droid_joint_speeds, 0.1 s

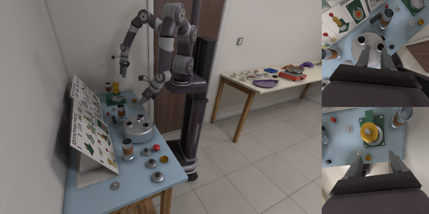R joints 18 11 38 101 18 21 131, 427 -279 243, 20 6 -98, 26 -97 0, 75. L joints 41 -3 48 129 94 34 10, 309 236 243, 46 -35 -82, -60 -80 0, 34. Torso joints 782. Base. Camera 376 1037 690, -19 -84 -52, -98 21 2

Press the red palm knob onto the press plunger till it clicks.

[0.69, -1.25, 0.86, 0.30, 1.48, 0.10, -2.07, 0.20, 0.83, 0.31, 0.53, -0.52, 0.18, 0.07, -0.51, 0.32, 0.000, 0.000, 0.000, 0.00]
